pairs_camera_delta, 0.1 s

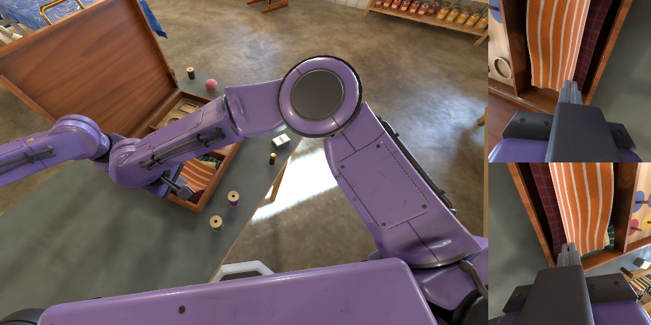R -183 59 581, 12 28 95, 40 -89 21, 2. L -319 6 613, 13 28 95, -39 90 -21, 2. Base. Camera 583, 0 -54 -84

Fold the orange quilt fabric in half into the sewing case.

R: position x=-1 y=+2 z=+1 rotation rx=+0.4 ry=+0.4 rz=-0.2 grip=+1 | L: position x=+0 y=+2 z=+1 rotation rx=+0.3 ry=+0.1 rz=+0.0 grip=+1
